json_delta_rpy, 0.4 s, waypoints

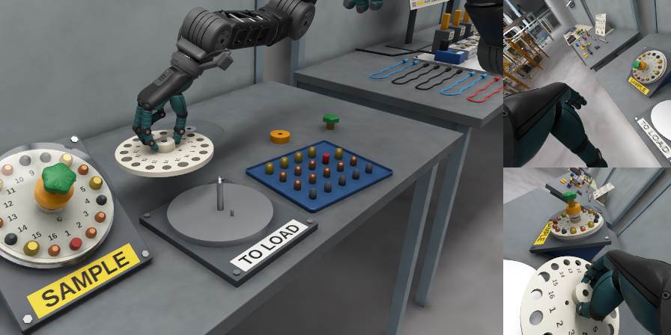R 552 -296 135, 0 0 -100, 95 -31 0, 31, tips 15 23 124, 24 69 125, 6 68 125, -10 42 56. L 499 94 436, 0 0 -100, -100 0 0, 96, tips 15 12 123, 21 -106 124, 4 -106 125, -13 -107 122. Base. Camera 1038 378 507, -65 -60 -47, -68 73 1

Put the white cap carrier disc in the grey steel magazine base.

{"right": {"position": {"x": -15.0, "y": 128.0, "z": 22.0}, "rotation": {"roll": 0.2, "pitch": -0.3, "yaw": -28.0}, "grip": 0.17, "thumb": {"thumb_x": 2.1, "thumb_y": 27.6, "thumb_z": -9.0}, "index": {"index_x": -1.8, "index_y": -13.9, "index_z": -3.9}, "middle": {"middle_x": -0.2, "middle_y": -13.3, "middle_z": -5.2}, "ring": {"ring_x": 0.0, "ring_y": -0.3, "ring_z": 0.5}}, "left": {"position": {"x": 0.2, "y": -0.1, "z": -0.1}}}
